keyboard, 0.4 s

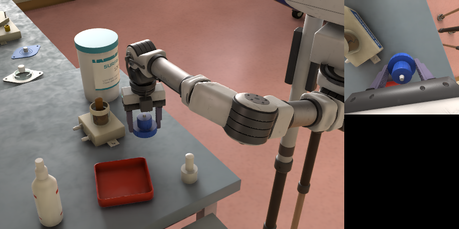R -76 782 1031, 0 100 1, 97 0 24, 66. Camera 845, 0 59 81, 100 0 0

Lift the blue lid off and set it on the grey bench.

> d2 f38 s1 e3 x8
